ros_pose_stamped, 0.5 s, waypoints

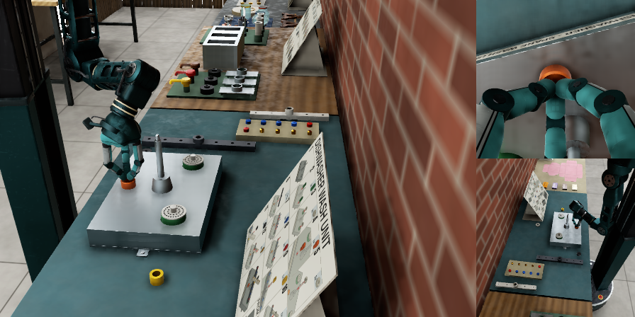R 163 -207 888, 0 0 -100, 84 55 0, 0, tips 0 -9 153, 7 4 154, -7 4 154. Base. Camera 335 -1260 1504, 9 87 -49, 99 -10 0
pose: {position: {x: 0.1626, y: -0.2074, z: 0.8878}, orientation: {x: 0.476, y: 0.879, z: 0.000, w: 0.002}}
gripper: {position: 0.0003}
thumb: {thumb_x: 0.0000, thumb_y: -0.0087, thumb_z: 0.1533}
index: {index_x: 0.0072, index_y: 0.0041, index_z: 0.1537}
middle: {middle_x: -0.0072, middle_y: 0.0042, middle_z: 0.1538}
base: {forward: 0.0000, left: 0.0000, turn_left: 0.000}

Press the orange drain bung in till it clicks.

pose: {position: {x: 0.1627, y: -0.2072, z: 0.8690}, orientation: {x: 0.476, y: 0.879, z: 0.000, w: 0.002}}
gripper: {position: 0.0206}
thumb: {thumb_x: 0.0000, thumb_y: 0.0170, thumb_z: 0.1365}
index: {index_x: -0.0238, index_y: -0.0134, index_z: 0.1272}
middle: {middle_x: 0.0238, middle_y: -0.0135, middle_z: 0.1272}
